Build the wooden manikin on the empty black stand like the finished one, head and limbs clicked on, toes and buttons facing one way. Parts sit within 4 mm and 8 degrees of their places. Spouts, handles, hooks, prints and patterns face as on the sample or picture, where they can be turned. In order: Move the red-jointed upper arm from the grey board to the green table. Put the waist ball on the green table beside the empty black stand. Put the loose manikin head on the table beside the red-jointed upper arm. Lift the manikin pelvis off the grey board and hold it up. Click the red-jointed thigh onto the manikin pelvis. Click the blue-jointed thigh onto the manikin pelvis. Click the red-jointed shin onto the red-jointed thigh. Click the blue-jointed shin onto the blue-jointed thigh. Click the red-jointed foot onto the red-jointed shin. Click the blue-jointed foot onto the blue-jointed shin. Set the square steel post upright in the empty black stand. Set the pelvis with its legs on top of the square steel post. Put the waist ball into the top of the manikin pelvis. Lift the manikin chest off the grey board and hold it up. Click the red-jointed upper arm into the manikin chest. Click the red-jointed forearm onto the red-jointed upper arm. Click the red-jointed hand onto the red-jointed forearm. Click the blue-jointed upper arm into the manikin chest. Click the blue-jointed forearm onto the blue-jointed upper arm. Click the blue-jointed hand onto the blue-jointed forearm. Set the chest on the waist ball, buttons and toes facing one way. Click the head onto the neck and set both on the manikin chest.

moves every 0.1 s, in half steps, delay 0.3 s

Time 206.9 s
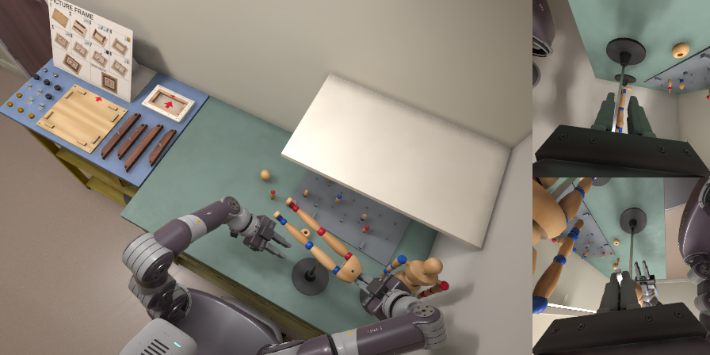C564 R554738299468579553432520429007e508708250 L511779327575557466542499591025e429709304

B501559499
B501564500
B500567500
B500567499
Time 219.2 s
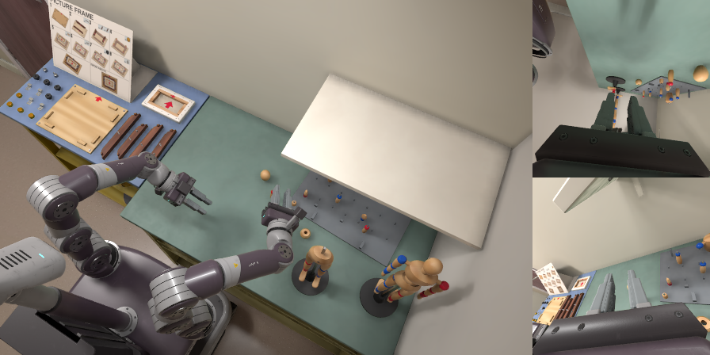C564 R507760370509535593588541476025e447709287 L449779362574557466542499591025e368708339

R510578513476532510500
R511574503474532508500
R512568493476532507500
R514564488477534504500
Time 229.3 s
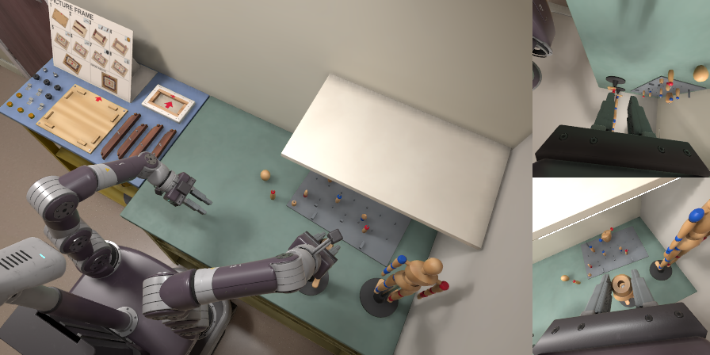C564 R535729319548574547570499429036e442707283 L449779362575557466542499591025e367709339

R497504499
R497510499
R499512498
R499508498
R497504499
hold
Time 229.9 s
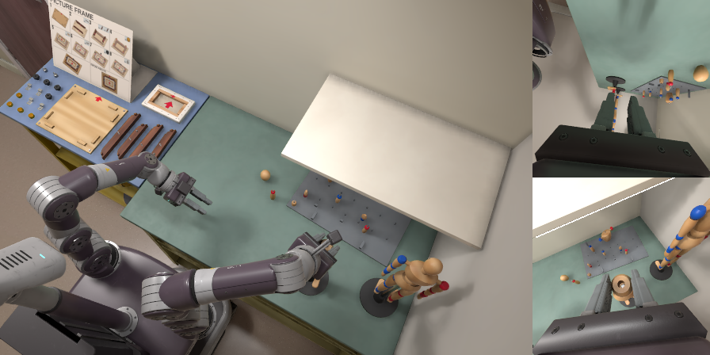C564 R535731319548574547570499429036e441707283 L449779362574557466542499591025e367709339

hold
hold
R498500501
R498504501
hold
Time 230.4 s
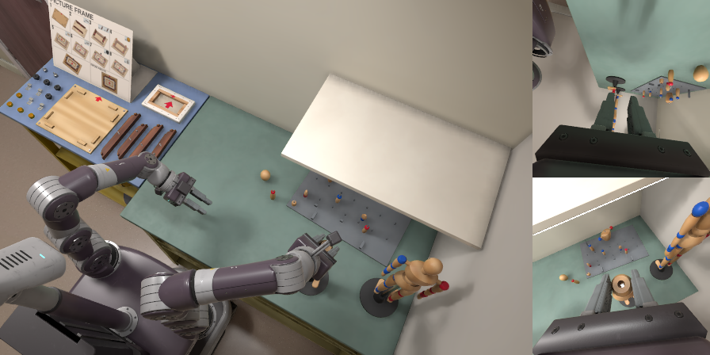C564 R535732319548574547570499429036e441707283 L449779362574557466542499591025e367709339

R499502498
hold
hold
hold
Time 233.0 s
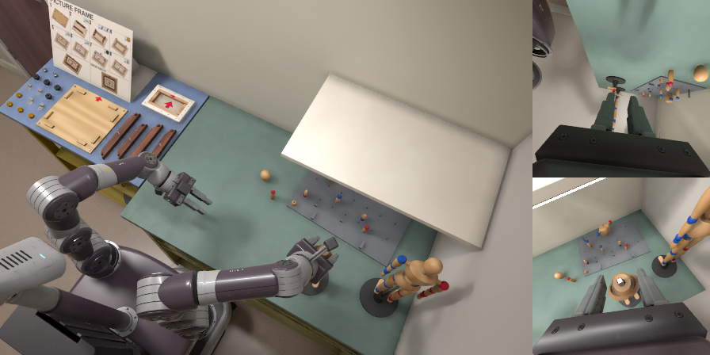C564 R534742318547574548570501429055e438707283 L449779362574557466542499591025e367709339

R430514538523504535500
R452536558523506535500
R473550573522508534500
R495560586521510527500
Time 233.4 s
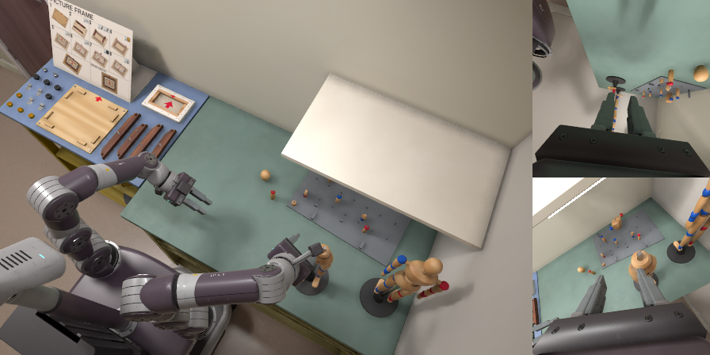C564 R518738320536575555567520428055e430708282 L449779362575557466542499591025e367709339

R512564592518512519500
R526564593514512513500
R534560591513512506500
R542560592512514500500
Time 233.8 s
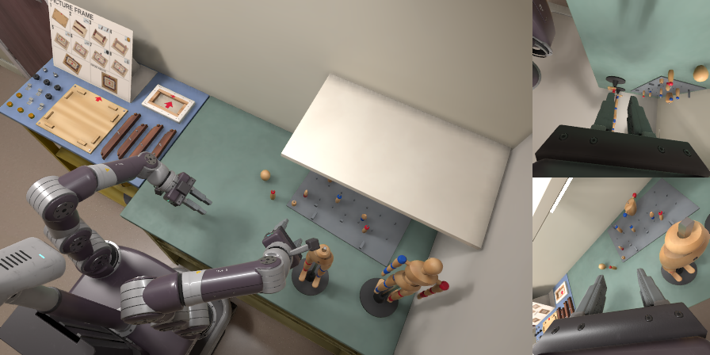C564 R513749336523572566554547430055e434707281 L449779362575557466542499591025e367709339

R546558591509514495500
R552556590506516487500
R558554589503516482500
R562550587501518478500
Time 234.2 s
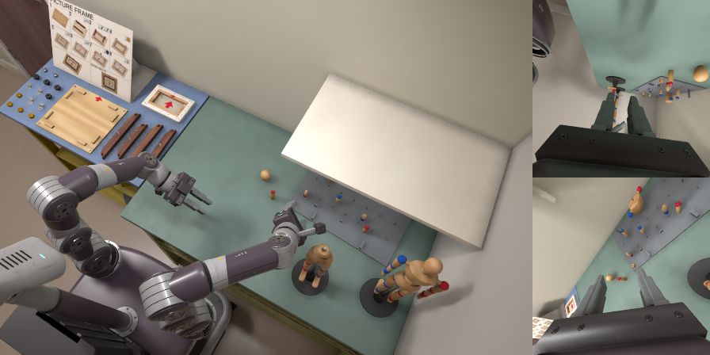C564 R519760353525568569546554429055e443707284 L449779362575557466542499591025e367709339

R565546585499518475500
R569542580496520470500
R571538574493520465500
R567530563492520466500
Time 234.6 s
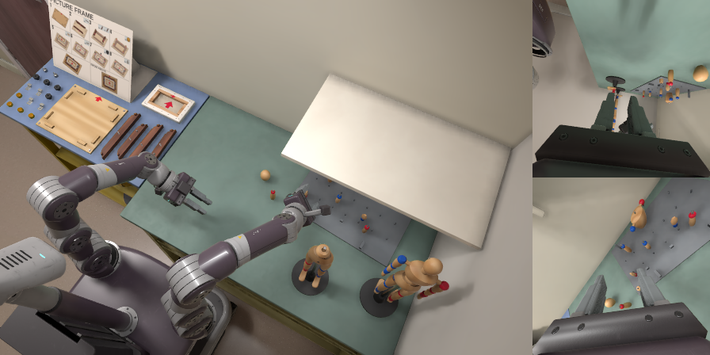C564 R531772371539564566544550425055e456710294 L449779362575557466542499591025e367709339

R563526553489520469469
R561522546486522471500
R563522540483524471500
R565522532481524472500
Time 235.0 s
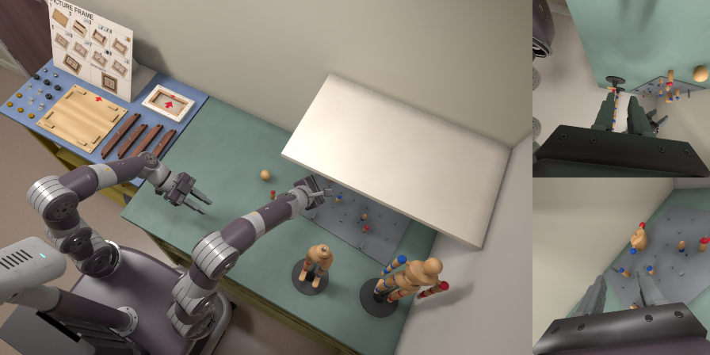C564 R546781386561556557543537418055e467717309 L449779362575557466542499591025e367709339

R565524525479524473500
R564524518480522477500
R562524511480522482500
R550518506486516487500
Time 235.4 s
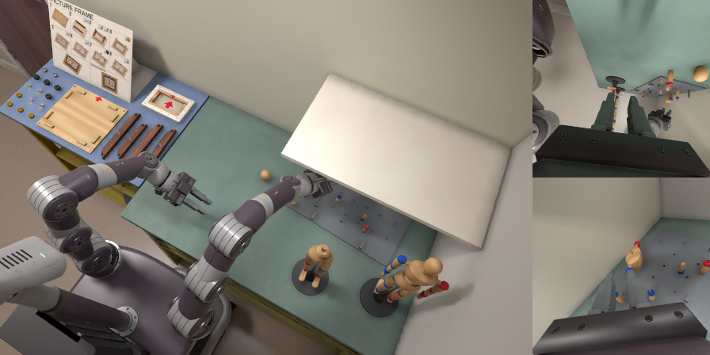C564 R561787395580547537534516407024e476730327 L449779362575557466542499591025e367708339

R534512503492508493500
R518504499
hold
hold
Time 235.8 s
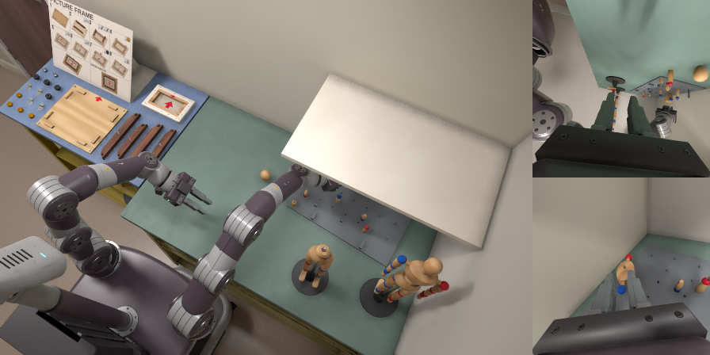C564 R572792397588542522523502403024e481740334 L449779362575557466542499591025e367708339

hold
hold
R514504504500502500500
R529512506
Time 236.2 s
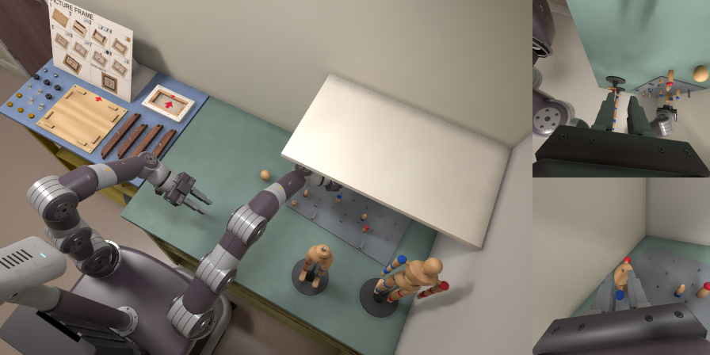C564 R574793397589541520522500402024e482743335 L449779362574557466542499591025e367708339

R541518506
R542518505
R538516506
R534514506
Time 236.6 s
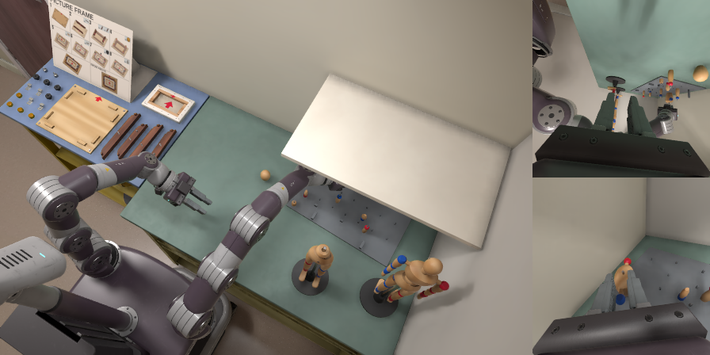C564 R578795398589542519521500402024e484746336 L449779362575557466542499591025e367708339

R525508504
R515506503
R506502503
R501498502
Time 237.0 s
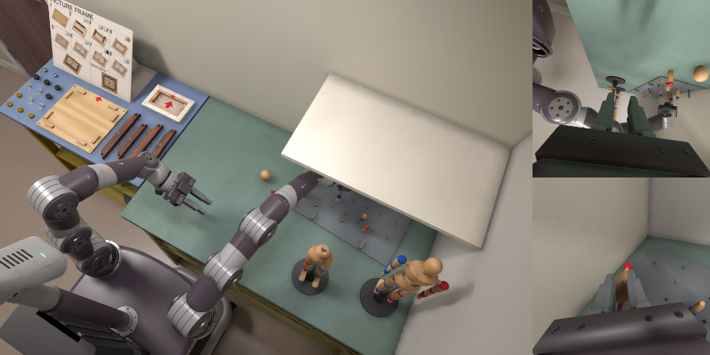C564 R587799400589542519521500402024e490756338 L449779362575557466542499591025e367708339

hold
hold
R498496497500500500476
hold
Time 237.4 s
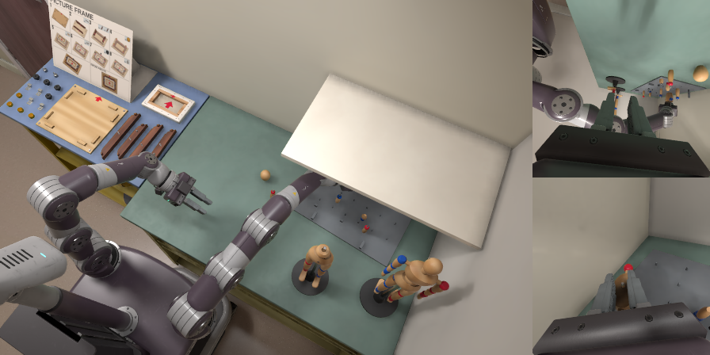C564 R588800400589542519521500402024e491760339 L449779362574557466542499591025e367708339

hold
R497498499
R497490499
R497478499
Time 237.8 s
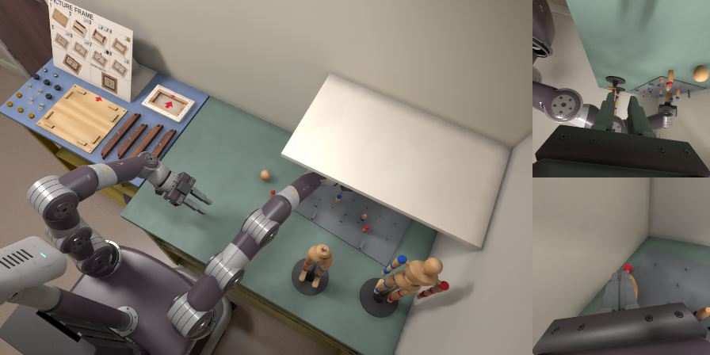C564 R588800400589542519521500402005e491759339 L449779362574557466542499591025e367708339

R497464499
R497458499
R497458499
R496468498
R496478498
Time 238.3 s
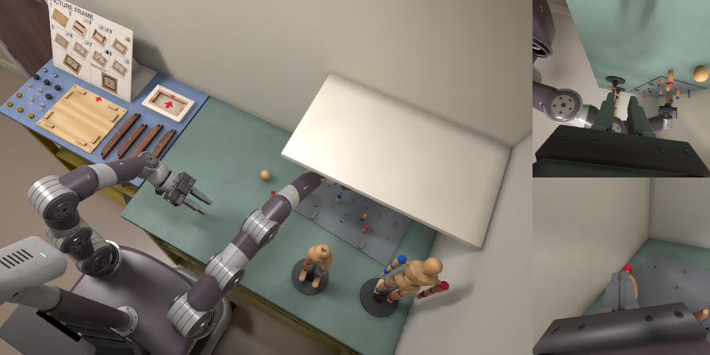C564 R588796400589542519521500402005e491758339 L449779362574557466542499591025e367708339

hold
R499494498
hold
hold
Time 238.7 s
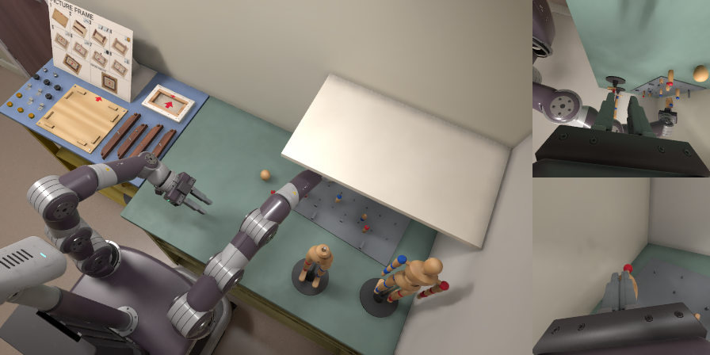C564 R588790400589542519521500402005e490756338 L449779362574557466542499591025e367708339

R497486502505500501500 L493504500493496500500
R494474506513498506500 L486512504485494502500
R487474514523496512500 L481520507475490501500
R483482522531492514500 L477524509468486500500
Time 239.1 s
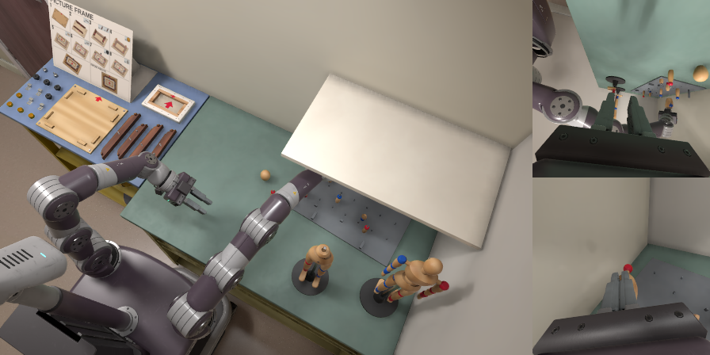C564 R589790400589542519521500402005e490756338 L449779362574557466542499591025e367708339

R477490525535492517500 L474524511465482499500
R475490524536494518500 L474520511465482499500
R470494524536494518500 L476516510464482498500
R467498524536494518500 L478514510465480495500
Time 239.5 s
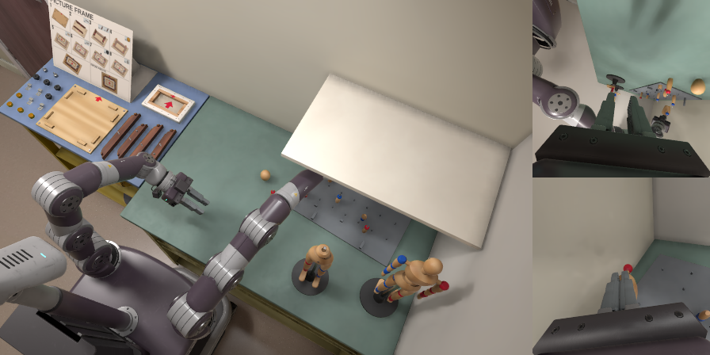C564 R587786403585544528523516404005e490753336 L446783363577552462536514592025e369710343

R465498523536496518500 L480512514466480494500
R463498519535496521500 L480510517466480494500
R459502517534496522500 L480508517468478493500
R458504515534496522500 L480508517469478490500
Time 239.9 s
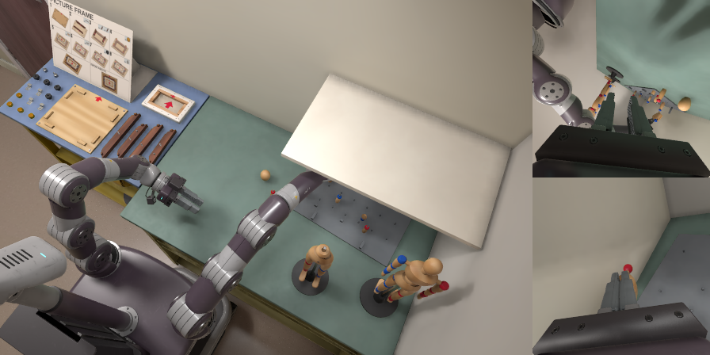C564 R581785409578546543523543413005e489748334 L441787366583540461524538590025e370712350

R455504514533498525500 L482506520469478490500
R454504513531498526500 L479504524469476490500e495522531
R450506510531498526500 L478502526471476489500e491522528
R448506507529496527500 L478502526472474488500e491524528
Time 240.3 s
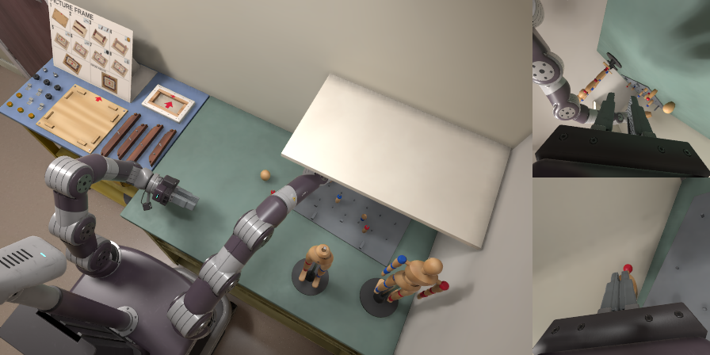C564 R574786413570544556516567427005e487743331 L437789370590527466513557581025e370715357

R445508504529496530500 L479504528474474487500e490524527
R445506502527496531500 L477504527474474487513
R443512501525498532500 L476506530474472487500
R442510504525498532500 L478506534474470487500
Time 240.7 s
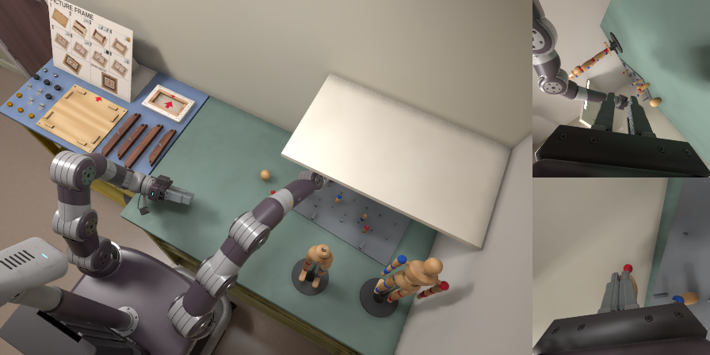C564 R563787416560543568500584446005e484737328 L433790376597512481504574567025e368720365

R441510502524496533500 L476506535476470486500e490528519
R441510497522496534500 L479508535479472487500e492530518
R439512494520496535500 L486508536481472488500e500526521
R440510493520496535500 L496508533483476491500e510522522
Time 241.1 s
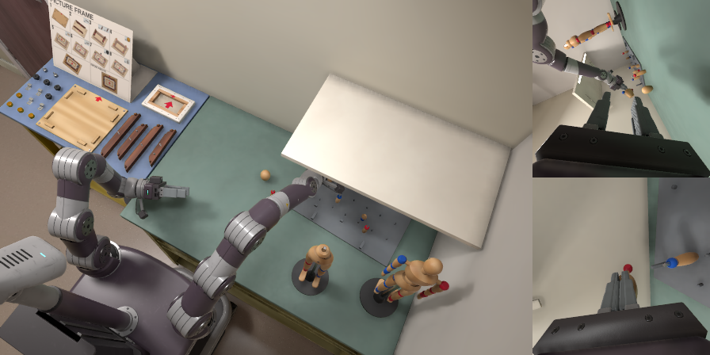C564 R552789416549541576481591463005e481733326 L428792383600501499500585553038e366725370

R440510493518496536500e497492495 L510504524490484494500e520512514
R438510492517496537500e488490491 L519500512496492498500
R437510490517498537500e487490489 L515498503
R437508488515498538500e491490492
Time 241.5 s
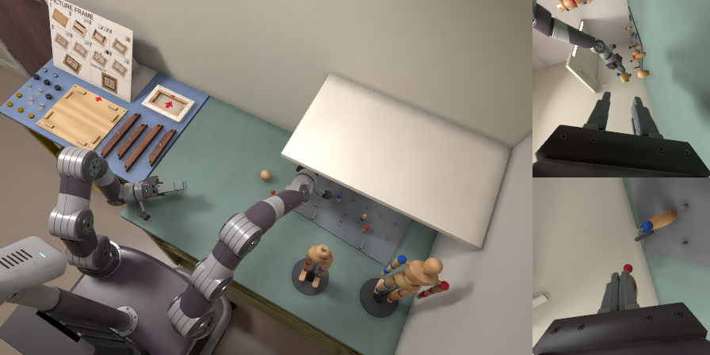C564 R542791416539540583462589475005e479730324 L426794390598494516499591542038e366729374

R437510488513496539500e492490493 L499498498
R436510486513494539500e493492492
R436508486513496539500e492492493
R435508484511496540500e492492493
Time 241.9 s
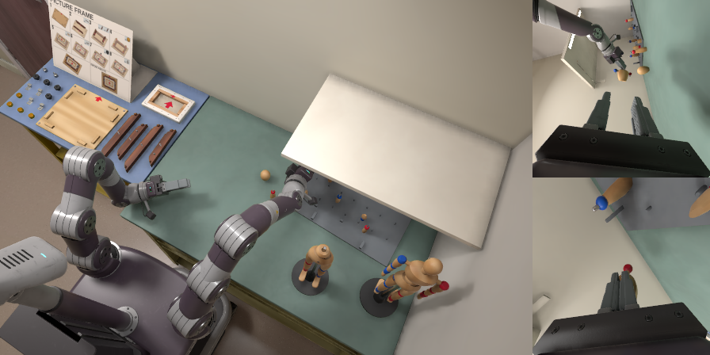C564 R527793414526539588437576486005e476727321 L429794391598493520498592540038e369730374

R434508483510494541500e492492493
R436506482509494539500e493494492 L499498498
R438506481507494540500e492494493
R438506481504494539500
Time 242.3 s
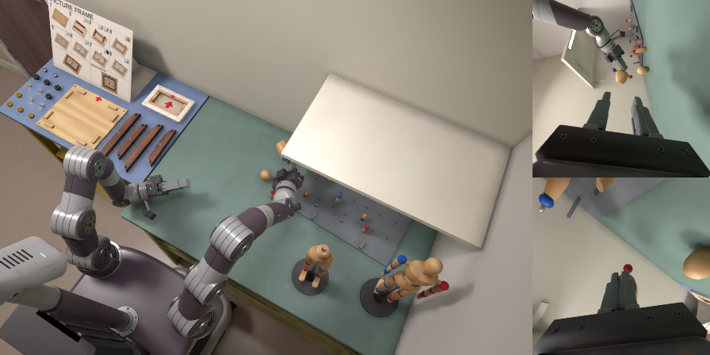C564 R516795411516536592420559490005e474725320 L429794392598493520498592540038e369730374

R437506479505496541500
R439504478504496539500
R438504476502494540500
R439504475502494540500
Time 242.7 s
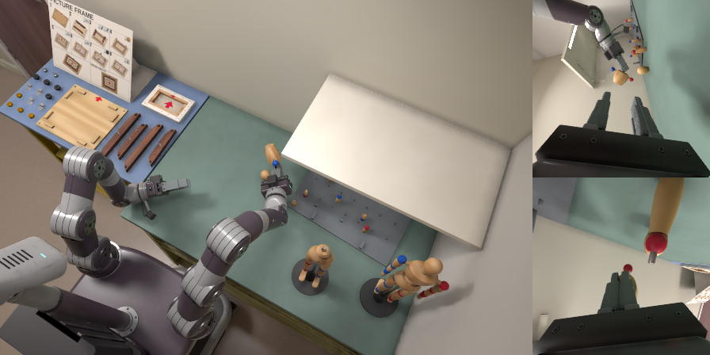C564 R503796407503534594407535490005e472724318 L429794392598493520498592540038e369730374

R439504475501494541500
R441502474501494541500
R441500474498492540500
R443500473498492540500
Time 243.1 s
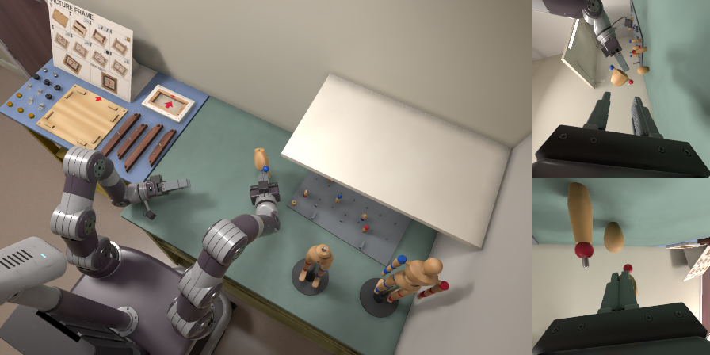C564 R491797403491531595401507489005e470722317 L429794392598493520498592540038e369730374

R445500472498494540500
R445500472497494539500
R445498472495492540500
R446498471495492540500
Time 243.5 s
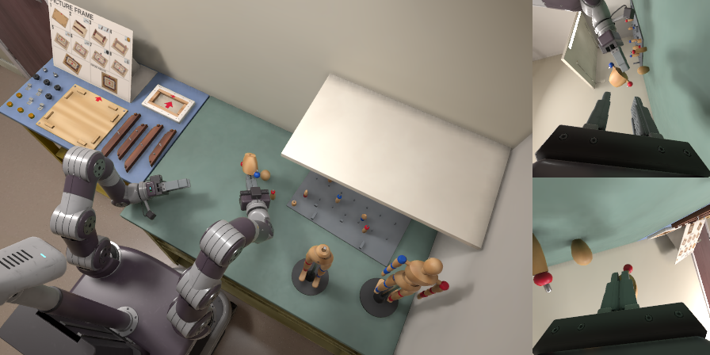C564 R479797397479527594404478485005e469721316 L429794392598493520498592540038e369730374

R448498470495492540500
R449498472493492539500
R452496473493492539500
R452496473493492539500
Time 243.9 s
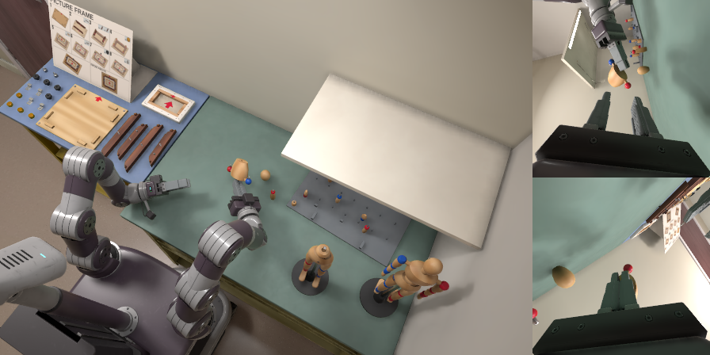C564 R468797392469522592415451483005e468721316 L429794392598493520498592540038e369730374

R454496473490490538500
R457496474490490538500
R462496478491490536500
R469496483491492528500
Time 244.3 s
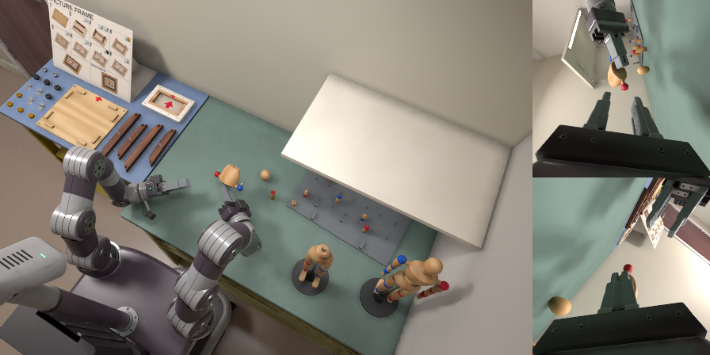C564 R458796386459517590433428483005e468721316 L429794392598493520498592540038e369730374

R480498489493494520500
R487500494495496512500
R494500497499498505500
Re495508491
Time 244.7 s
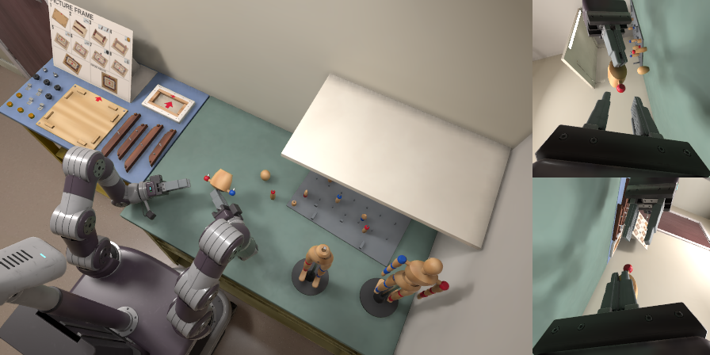C564 R450796382450512586454412486005e468722317 L429794392598493520498592540038e369730374

hold
hold
hold
hold
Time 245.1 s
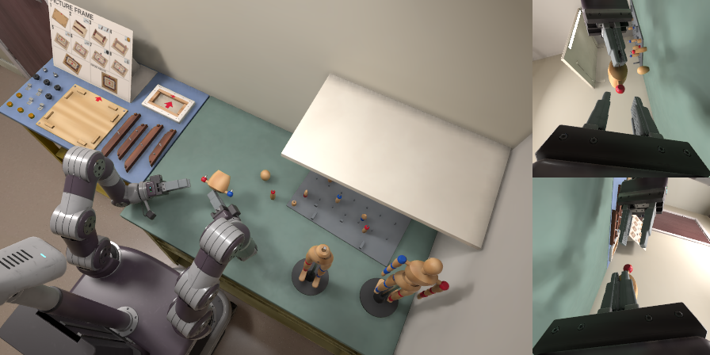C564 R448796381448511585460410486005e468723318 L429794392598493520498592540038e369730374

hold
hold
L516498500
L536496502501500502500
L548496502
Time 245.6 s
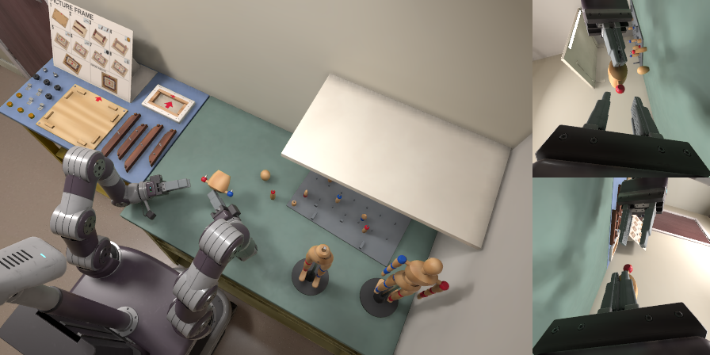C564 R448796381448511585459410486005e468723318 L429794392598493520498592540038e369730374

L548494502503500501500
L543496503
L535496505501500502500
L525496504
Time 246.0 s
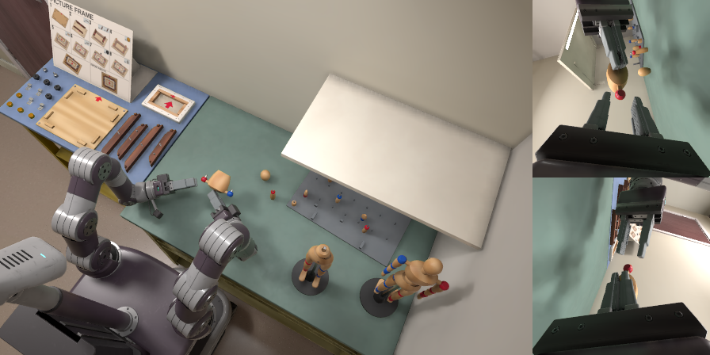C564 R448796381448511585459410487005e468723318 L436793392598494520498591541038e374729372

L517498502
L509498499
hold
hold
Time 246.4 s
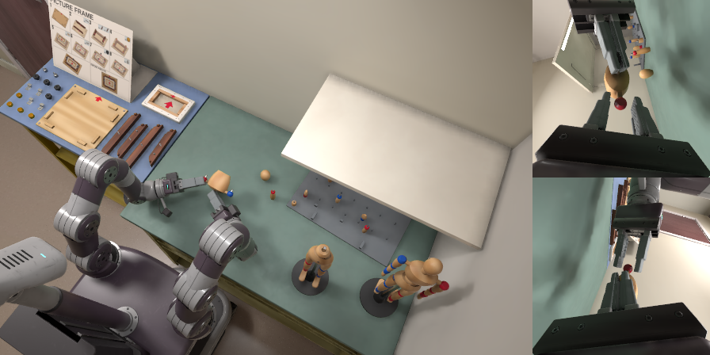C564 R448796381448511585459410486005e468723318 L443793393598494519497591541038e380729370

L499498498500500500462
hold
hold
hold
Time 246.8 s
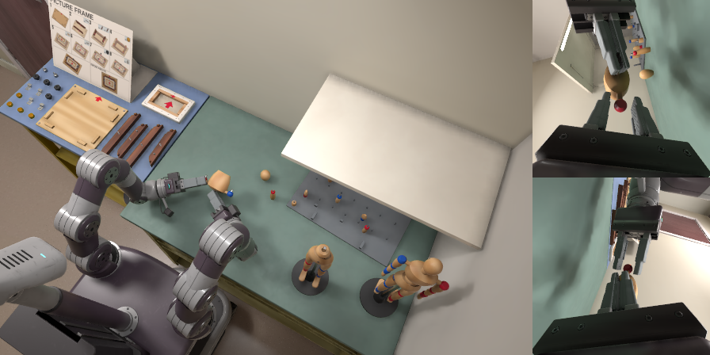C564 R448796381448511585459410486005e468723318 L444793394598494520497591541038e380729370

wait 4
L499500498
hold
hold
L501498497
R499498498
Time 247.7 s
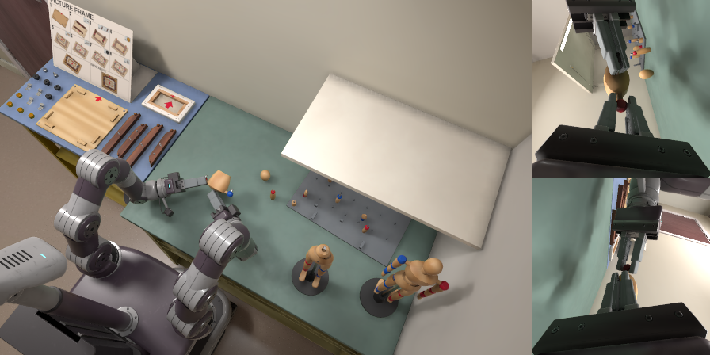C564 R448796381448511585459410487005e468723318 L444793394598494520497591541020e380729370

R499498498500500500519
hold
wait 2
R500498496 L496498500
R511496480 L485498506
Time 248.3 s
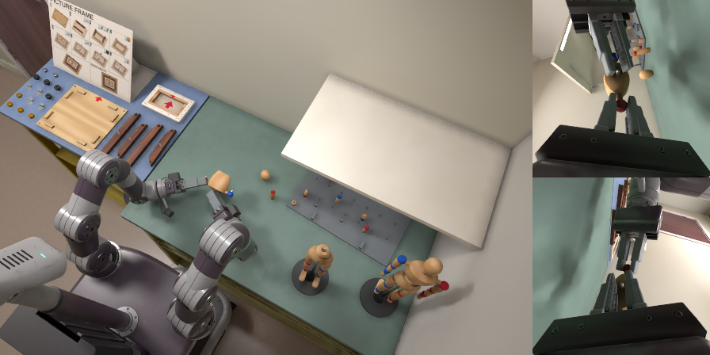C564 R449796381448511585459410487024e468723317 L444793393598495520497591541020e380729370

R519496461501500497500e510498469 L472496516e492500507
R519496450502498487500 L458496524e471502522
R512498449501496474500 L452498525e464504521
R506504462502494464500 L460498519
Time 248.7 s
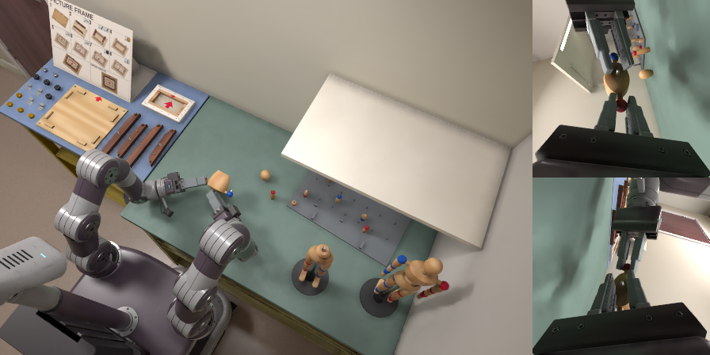C564 R449796380448511585459410487024e469723316 L443793394598495519497591541020e379729370

R501512478503494461500 L474500511
R501516490502494460500 L487498505
R501516495502492460500
R501516495502492460500 L499498498
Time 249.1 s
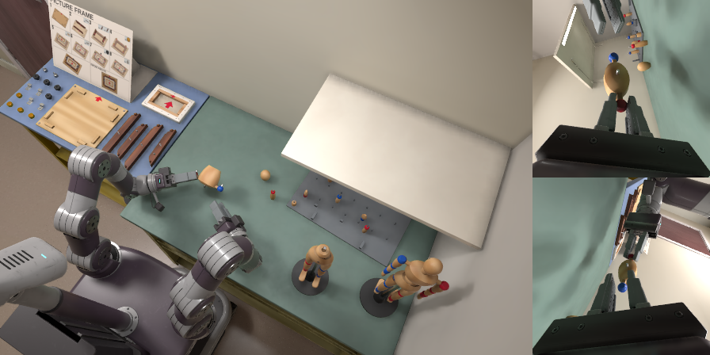C564 R452796370448518584446417484024e468719308 L435793399598495519497591541020e373729374

R502518496502492460500
R503518498502492460500
R504516500501490462500
R506516499501490462500
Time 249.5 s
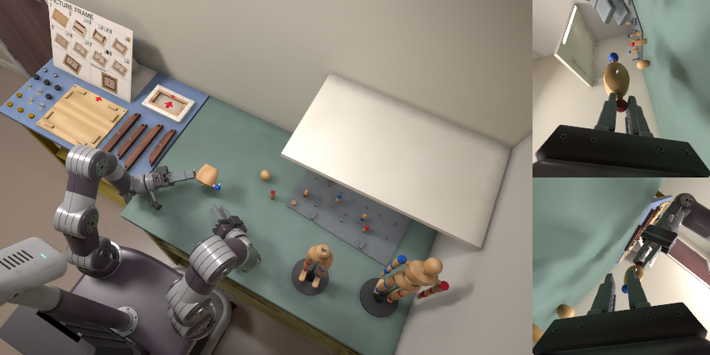C564 R453799369451531582426436479024e464717305 L433793400598495520497591541020e372729374

R509516499503490461500
R509514499501490462500
R510512501500490461500
R512512500500488461500
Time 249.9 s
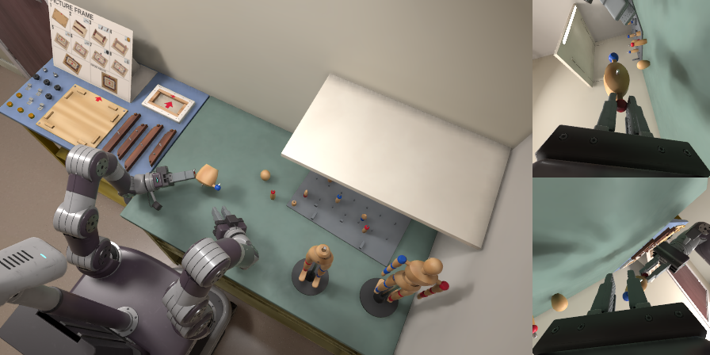C564 R454803369456543579413460473024e461715303 L433793399598495520497591541020e372729374

R512512500501488462500
R512510500501488462500
R514510501499488462500
R514508501499486462500
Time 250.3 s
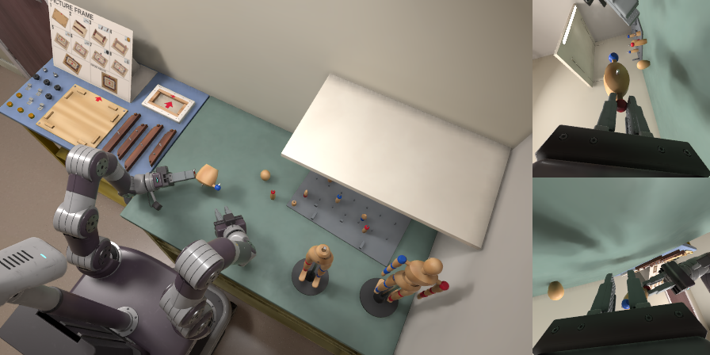C564 R456807369463553576408485465024e457714301 L433793399598495520497591541020e372729374

R515506503500486463500
R515506503500486463500
R517506502499486462500
R517504502499486462500
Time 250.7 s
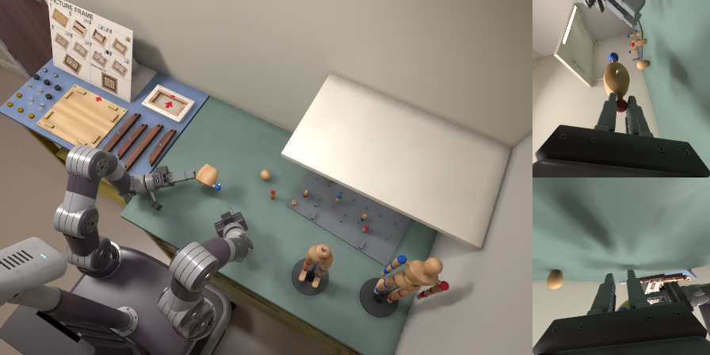C564 R459809370471562573411511456024e454713300 L433793399598495520497591541020e372729374

R517502502498484464500
R517500502497484463500
R517498502497484463500
R517498502495484464500
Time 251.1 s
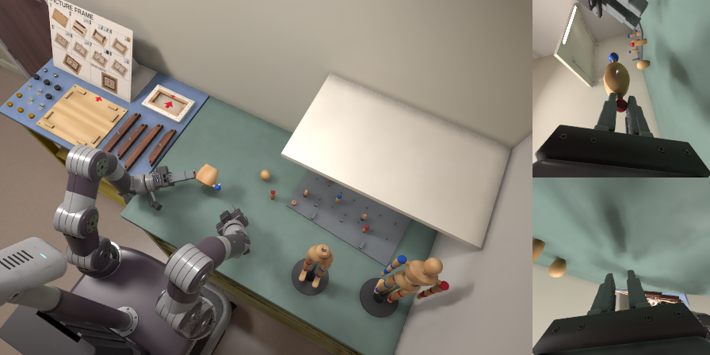C564 R463811371481569570422533447024e452713299 L433793399598495520497591541020e372729374

R518496503495484464500
R520496502495484464500
R517494502495484464500
R517492502493484465500
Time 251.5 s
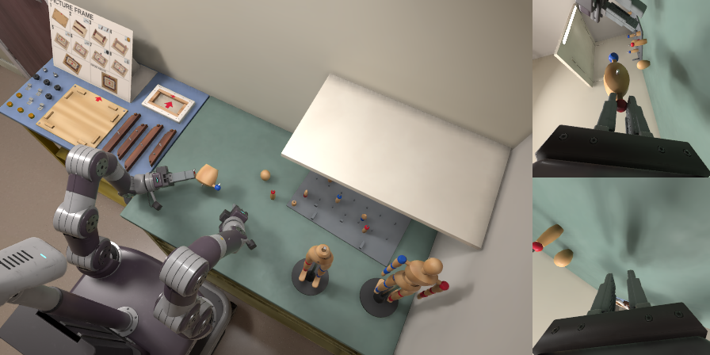C564 R467811372493575566443551436024e449712297 L433793399598495520497591541020e372729374

R517492502492484466500
R520490502492484466500
R520488502492484466500
R518486503492482466500
